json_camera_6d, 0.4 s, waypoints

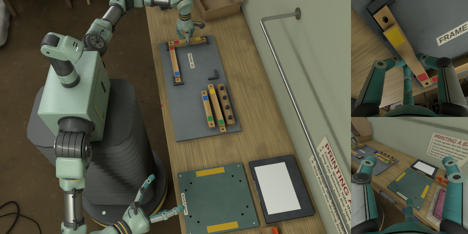R -34 267 1081, 76 -43 49, 54 84 -9, 142, tips 0 -82 147, 71 41 147, -71 41 147. L 59 -408 1776, 8 56 82, 15 81 -57, 20, tips 0 25 147, 9 -12 142, -9 -12 142. Base. Camera 1347, -6 -51 -86
{"right": {"position": [-0.034, 0.267, 1.081], "rotation": [0.373, -0.338, -0.864, 0.539, 0.837, -0.095], "gripper": 0.142, "thumb": [0.000, -0.082, 0.147], "index": [0.071, 0.041, 0.147], "middle": [-0.071, 0.041, 0.147]}, "left": {"position": [0.059, -0.408, 1.776], "rotation": [0.985, -0.169, 0.022, 0.151, 0.810, -0.567], "gripper": 0.020, "thumb": [0.000, 0.025, 0.147], "index": [0.009, -0.012, 0.142], "middle": [-0.009, -0.012, 0.142]}, "base": [0.000, 0.000, 0.000]}

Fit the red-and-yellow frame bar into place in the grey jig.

{"right": {"position": [-0.034, 0.267, 1.081], "rotation": [0.372, -0.338, -0.865, 0.540, 0.837, -0.095], "gripper": 0.142, "thumb": [0.000, -0.082, 0.147], "index": [0.071, 0.041, 0.147], "middle": [-0.071, 0.041, 0.147]}, "left": {"position": [0.059, -0.406, 1.780], "rotation": [0.985, -0.169, 0.022, 0.151, 0.810, -0.567], "gripper": 0.006, "thumb": [0.000, 0.015, 0.142], "index": [0.010, -0.009, 0.141], "middle": [-0.010, -0.009, 0.141]}, "base": [0.000, 0.000, 0.000]}
